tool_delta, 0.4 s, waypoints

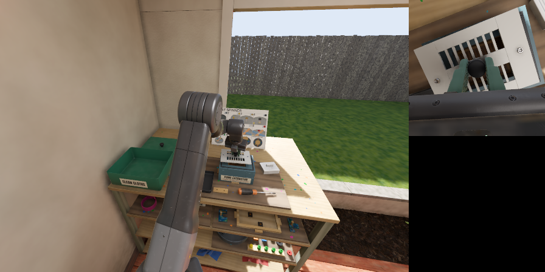R 182 562 732, 14 94 32, 91 0 -41, 25. Camera 1577, 0 52 86, 100 0 0

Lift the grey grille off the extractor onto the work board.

R530349504512499468475
